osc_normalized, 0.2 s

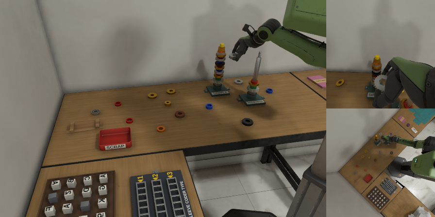R 482 -248 237, 36 31 -88, 69 -72 3, 28, tips 17 17 111, 16 76 111, 6 45 62, -10 43 56. Base. Camera -195 674 704, 66 -50 -56, -62 -79 -2

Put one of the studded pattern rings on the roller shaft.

[0.025, -0.240, 0.158, 0.019, -0.134, -0.103, 0.72, 0.000, 0.000, 0.000, 0.000, 0.000, 0.000, 0.000, 0.000, 0.000, 0.000, 0.000, 0.000, 0.000, 0.000, 0.000]
